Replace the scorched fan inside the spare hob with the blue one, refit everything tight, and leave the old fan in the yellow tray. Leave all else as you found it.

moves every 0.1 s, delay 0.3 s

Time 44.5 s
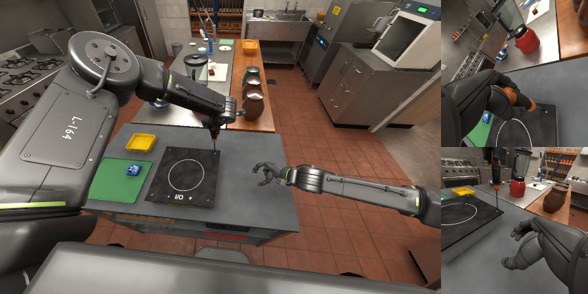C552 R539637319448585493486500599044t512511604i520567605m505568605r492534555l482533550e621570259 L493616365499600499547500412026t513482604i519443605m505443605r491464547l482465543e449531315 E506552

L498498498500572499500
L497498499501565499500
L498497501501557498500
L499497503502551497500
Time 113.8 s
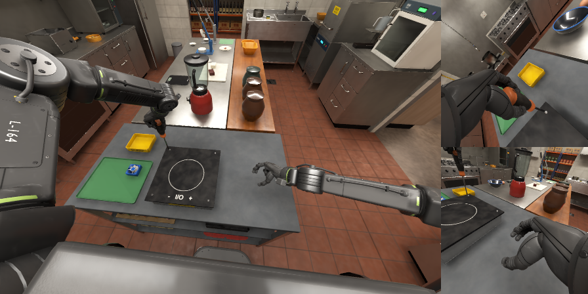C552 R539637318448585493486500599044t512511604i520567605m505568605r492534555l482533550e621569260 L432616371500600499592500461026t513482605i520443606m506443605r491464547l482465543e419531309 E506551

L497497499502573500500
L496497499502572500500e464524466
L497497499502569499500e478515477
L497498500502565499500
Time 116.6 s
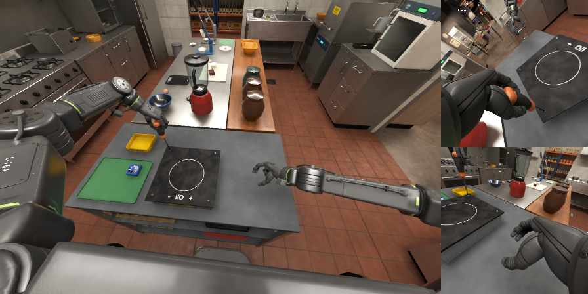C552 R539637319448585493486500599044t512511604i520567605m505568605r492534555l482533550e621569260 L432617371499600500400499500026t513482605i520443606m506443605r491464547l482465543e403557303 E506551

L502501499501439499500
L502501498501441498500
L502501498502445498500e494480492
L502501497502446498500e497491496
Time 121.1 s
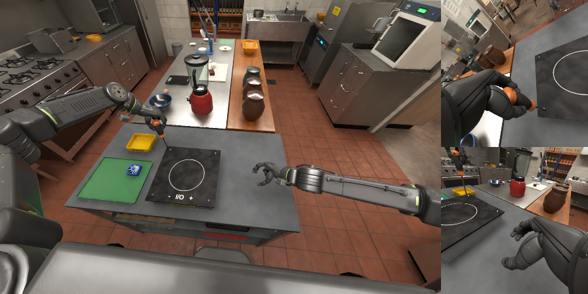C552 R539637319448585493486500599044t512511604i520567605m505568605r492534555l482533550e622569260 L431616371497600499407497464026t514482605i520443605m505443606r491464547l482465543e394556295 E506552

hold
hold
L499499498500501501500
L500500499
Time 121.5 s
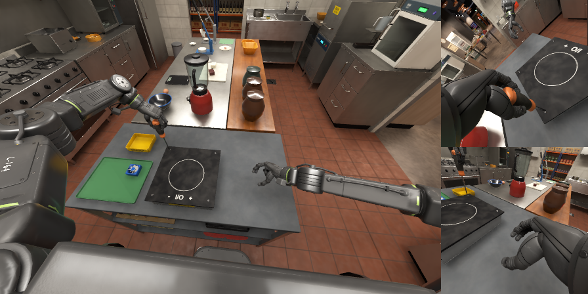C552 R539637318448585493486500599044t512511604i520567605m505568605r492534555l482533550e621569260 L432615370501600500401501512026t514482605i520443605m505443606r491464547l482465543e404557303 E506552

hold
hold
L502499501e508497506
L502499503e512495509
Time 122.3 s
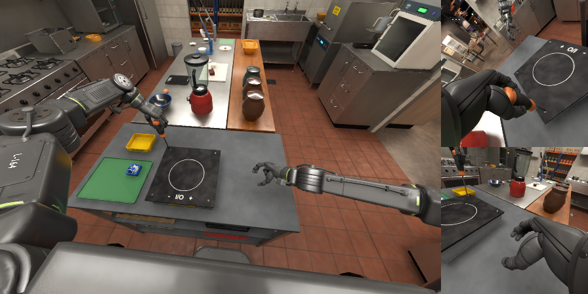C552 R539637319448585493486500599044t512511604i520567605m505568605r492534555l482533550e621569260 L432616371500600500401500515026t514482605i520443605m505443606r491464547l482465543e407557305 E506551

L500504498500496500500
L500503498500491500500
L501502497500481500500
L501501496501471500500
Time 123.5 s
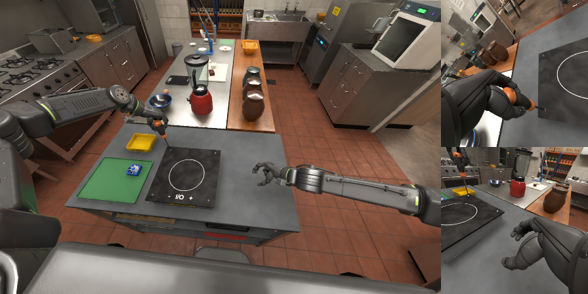C552 R539637319448585493486500599044t512511604i520567605m505568605r492534555l482533550e621569260 L432618372497600499419497441026t512482605i520444605m505443605r491464547l482465543e392549294 E506551

L501500500502440499500
L500500502503438500500
L499500502503437501500m500509497
L500500501502437501500
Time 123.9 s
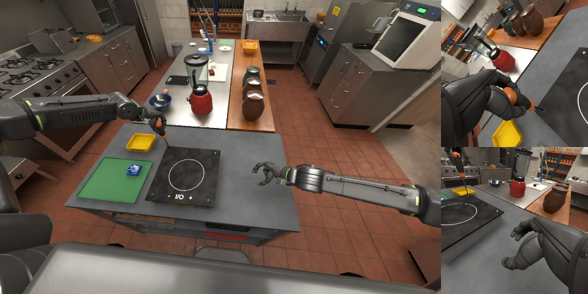C552 R539637319448585493486500599044t512511604i520567605m505568605r492534555l482533550e621569260 L433617371499600497468497405025t513482604i520444605m504444605r491464547l482465543e389544291 E506551

L500500500502437501500e535498532
L500501499501437501500e543491535
L500500499500437501500e552484537
L500501499500437501500e559478535
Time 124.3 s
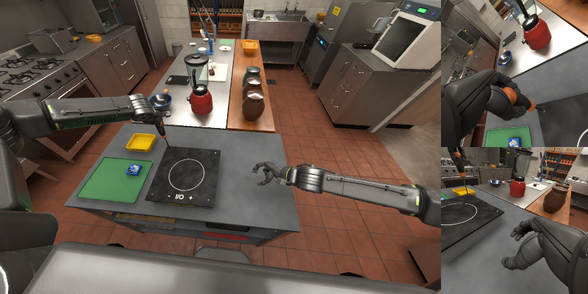C552 R539637319448585493486500599044t512511604i520567605m505568605r492534555l482533550e621569260 L433617371500600498534498406025t513482604i520444605m504443605r491464547l482465543e394546296 E506552

L499501499500439502500e564477532
L499500499500445502500e564480527
L499500500500456502500t500479495e554486519
L499499500501472501500
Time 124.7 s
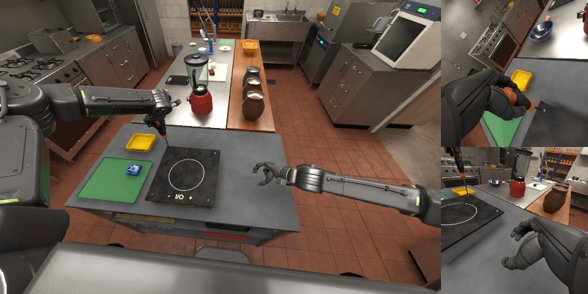C552 R539637319448585493486500599044t512511604i520567605m505568605r492534555l482533550e621569260 L433617371502600499586498449025t513482604i520444605m504444605r491464547l482465543e408541306 E506551

L499500500
hold
hold
hold
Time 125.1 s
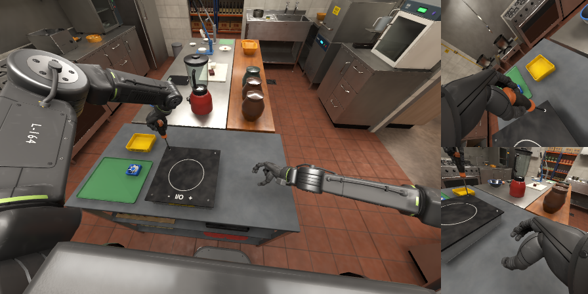C552 R539637319448585493486500599044t512511604i520567605m505568605r492534555l482533550e621569260 L433617371501600499600499499026t513482604i520444605m504443605r491464547l482465543e424536313 E506552

hold
L500496499500502500500
L499493499500505500500
L499492499500514500500
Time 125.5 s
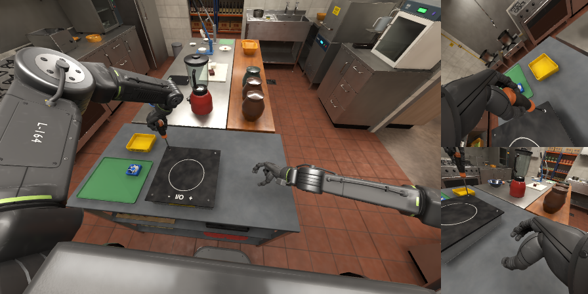C552 R539637319448585493486500599044t512511604i520567605m505568605r492534555l482533550e621569260 L433617371501600500600499503026t512482605i520444605m504443605r491464547l482465543e426535313 E506552

L499494499500526500500e489485492
L499497498500543501500t502479494e475488487
L499499498500558500500e454499479
L500499498500568500500e435516470
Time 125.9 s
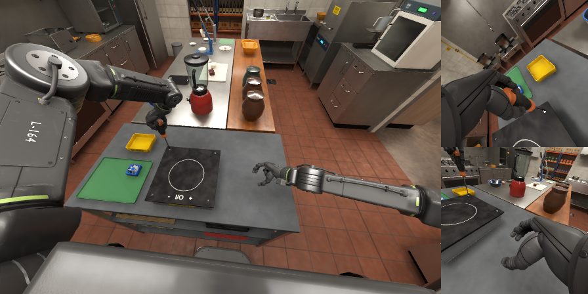C552 R539637318448585493486500599044t512511604i520567605m505568605r492534555l482533550e621569259 L433616371501600500600499495026t512482605i520444605m504443605r491464547l482465543e425534312 E506551

L500499498500572499500e428531463
L499498499501573499500e430540457
L497497500502573500500
L497497500502573500500e456528462
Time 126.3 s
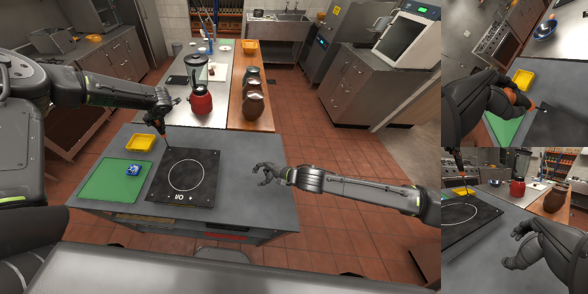C552 R539637319448585493486500599044t512511604i520567605m505568605r492534555l482533550e621569260 L433616371500600498578499437026t512482605i520444605m504443605r491464547l482465543e412532306 E506552

L498497499502572500500
L498498499502568499500
L497497501502562499500
L497497503502560498500e497525499
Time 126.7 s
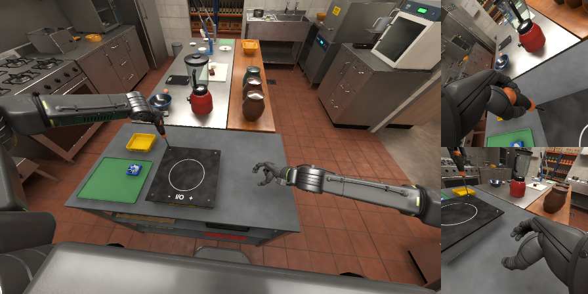C552 R539637319448585493486500599044t512511604i520567605m505568605r492534555l482533550e622569260 L433616371499600497508497400026t513482605i520444605m504443605r491464547l482465543e393543294 E506552

L498497503502562498500
L499498501502567497500
L501497500502572497500
L502497499501571496500e544517541
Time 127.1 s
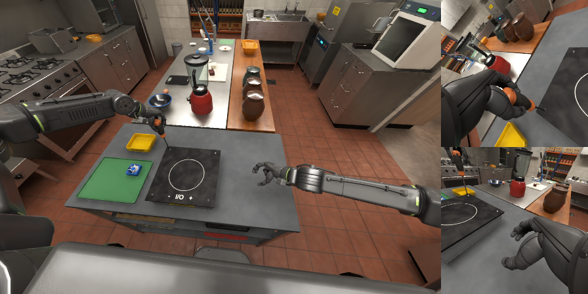C552 R539637319448585493486500599044t512511604i520567605m505568605r492534555l482533550e621569260 L432616371497600497442496419025t513482605i520444605m504443605r491464547l482465543e389547290 E506551

L503498498501561497500
L503498498501547498500e544502535
L502498498501529499500
hold
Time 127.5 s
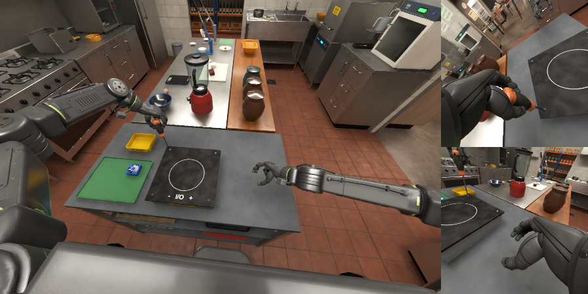C552 R539637319448585493486500599044t512511604i520567605m505568605r492534555l482533550e622569260 L432616372498600499402498481025t513482605i520444605m504443605r491464547l482465543e396556297 E506552

hold
hold
L500499498
hold
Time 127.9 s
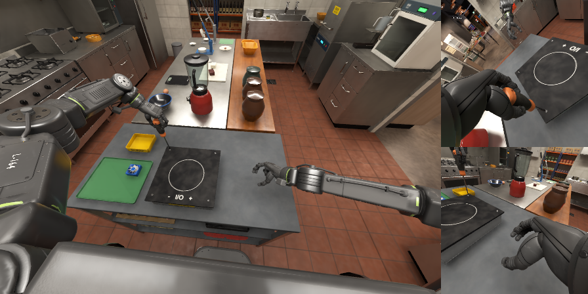C552 R539637318448585493486500599044t512511604i520567605m505568605r492534555l482533550e621569259 L432615371500600501401500514025t513482605i520444605m504443605r491464547l482465543e406557305 E506551

hold
L500499498499500500500e506497505
L499500499499501500500e509496505
L499502499
L500504499500499500500
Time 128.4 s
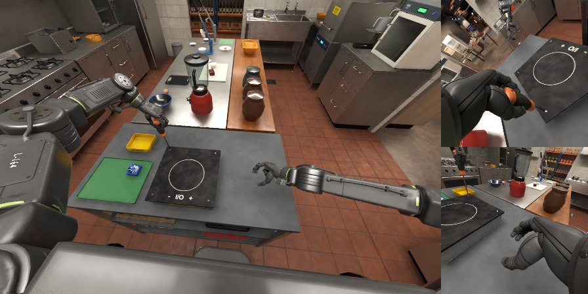C552 R539637319448585493486500599044t512511604i520567605m505568605r492534555l482533550e621569260 L432616372500600501401500514025t513482605i520444605m504443605r491464547l482465543e406557305 E506552

L500504498500495500500
L500504498500488500500
L501502497500477500500
L502501496500465500500
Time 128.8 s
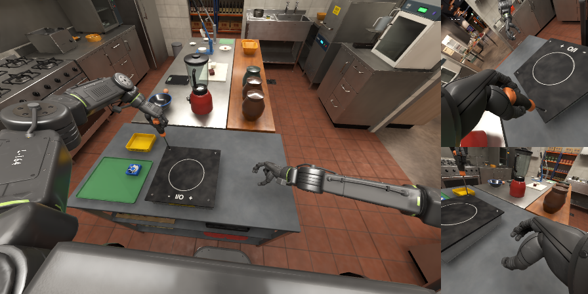C552 R539637319448585493486500599044t512511604i520567605m505568605r492534555l482533550e621569260 L432616372500600500401500515025t513482605i520444605m504443605r491464547l482465543e408555306 E506552

L502500496500454500500e462485469
L502500496501445500500e465481469
L502500496501440500500e471475471
L502500497501440499500e479475476
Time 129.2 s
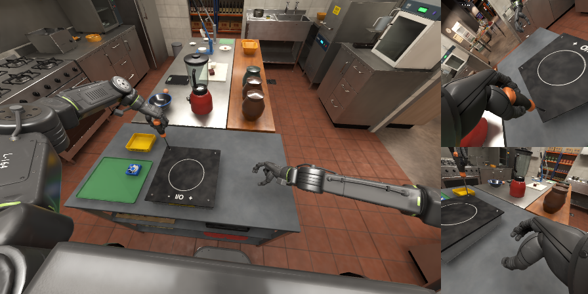C552 R539637319448585493486500599044t512511604i520567605m505568605r492534555l482533550e621569260 L432617372499600499400499494025t512482605i520444605m504443605r491464547l482465543e401554302 E506551

L503500497501443498500
L503500498502447498500e496477492
L503501498501448498500e499489497
L502501498501447499500e499507500
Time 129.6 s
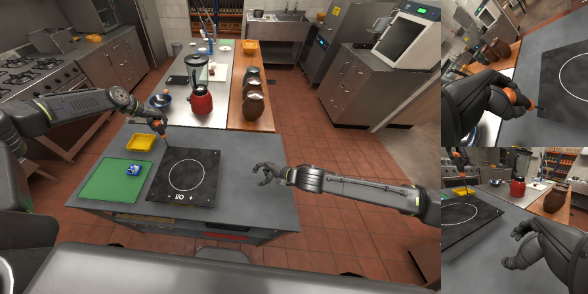C552 R539637319448585493486500599044t512511604i520567605m505568605r492534555l482533550e621569260 L432617371497600498423497436025t513482605i520444605m504443605r491464547l482465543e391547293 E506551

L500500500502444500500
L499500502503440501500
L499500502503438501500
L499500502502437501500
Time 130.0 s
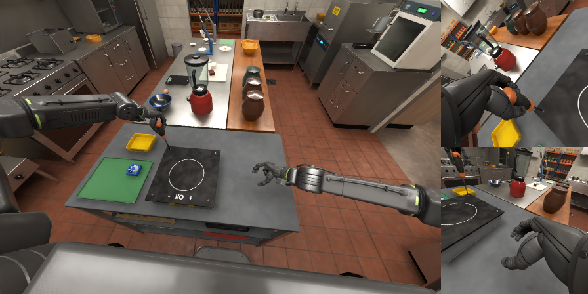C552 R539637319448585493486500599044t512511604i520567605m505568605r492534555l482533550e621569260 L433617370500600497471497404025t512482605i520444605m504443605r491464547l482465543e390543291 E506552

L500500501502437501500e535499532
L500500500501437501500e543492535
L500500499500437502500t503479494i498510497m501510496e553483537
L500501498500437502500e559479535
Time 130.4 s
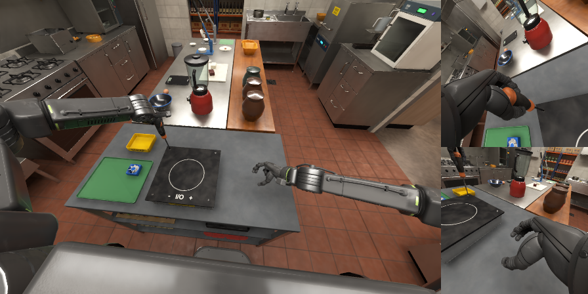C552 R539637319448585493486500599044t512511604i520567605m505568605r492534555l482533550e621569260 L433617371501600499536498407025t512482605i520444605m504443605r491464547l482465543e394545296 E506552

L499500499500440502500e564477532
L499500499500446502500e563480526
L499500500500458502500m500508497e553486519
L499499500500474501500
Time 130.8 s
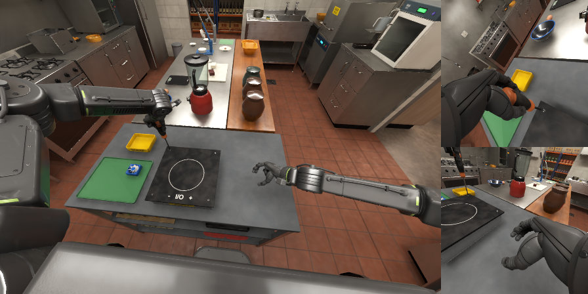C552 R539637319448585493486500599044t512511604i520567605m505568605r492534555l482533550e621569260 L433617371502600499587498451026t513482605i520444605m506444605r491464547l482465543e408541306 E506551

hold
hold
hold
L499500499
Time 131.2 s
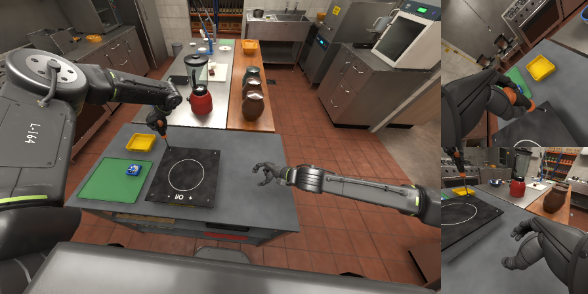C552 R539637319448585493486500599044t512511604i520567605m505568605r492534555l482533550e621569260 L433617371501600500600499499026t513482605i520444605m506443605r491464547l482465543e424536313 E506552

hold
L500498499500501501500
L500494499500502501500
L499492499500509500500
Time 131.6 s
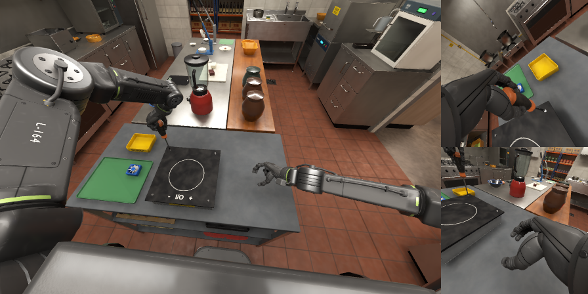C552 R539637319448585493486500599044t512511604i520567605m505568605r492534555l482533550e621569260 L433617371501600500600499503026t513482605i520444605m506443605r491464547l482465543e426535313 E506552

L499493499500519500500
L498496499500535500500
L499498498500551500500e463493482
L499499498500563500500e444507474
